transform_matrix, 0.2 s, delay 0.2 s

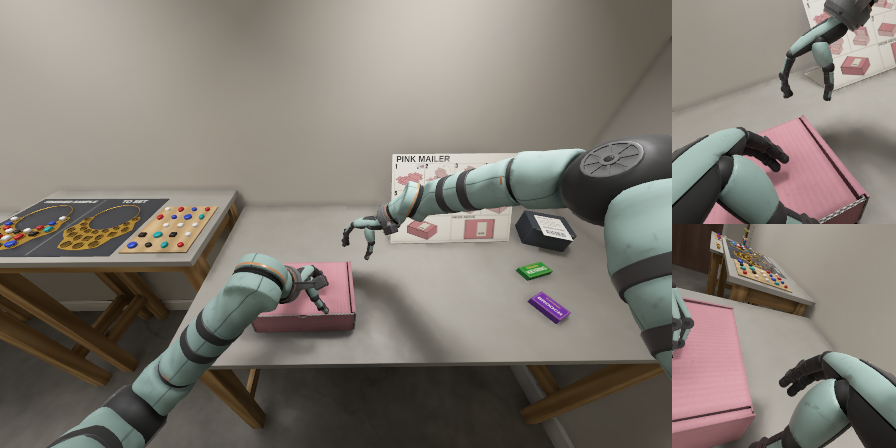R 599 -66 117, -22 22 -95, 70 71 0, 60, tips 12 3 105, 18 76 105, 3 76 106. L 464 18 109, -8 -50 -87, -99 -7 13, 61, tips 13 -3 105, 18 -76 106, 3 -76 105. Base. Camera 173 -2 544, 78 -2 -62, -2 -100 0
right matrix: -0.679 0.700 -0.221 0.599 0.665 0.714 0.218 -0.066 0.310 0.001 -0.951 0.117; gripper: 0.060; thumb: 0.012 0.003 0.105; index: 0.018 0.076 0.105; middle: 0.003 0.076 0.106
left matrix: 0.120 -0.990 -0.076 0.464 -0.866 -0.067 -0.496 0.018 0.486 0.125 -0.865 0.109; gripper: 0.061; thumb: 0.013 -0.003 0.105; index: 0.018 -0.076 0.106; middle: 0.003 -0.076 0.105
base: 0.000 0.000 0.000

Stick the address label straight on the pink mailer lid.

right matrix: -0.567 0.822 -0.059 0.624 0.793 0.564 0.231 -0.113 0.223 0.084 -0.971 0.102; gripper: 0.034; thumb: 0.012 0.016 0.105; index: 0.018 0.061 0.106; middle: 0.003 0.060 0.106
left matrix: -0.225 -0.956 -0.188 0.465 -0.877 0.283 -0.389 0.043 0.425 0.078 -0.902 0.125; middle: 0.004 -0.077 0.105
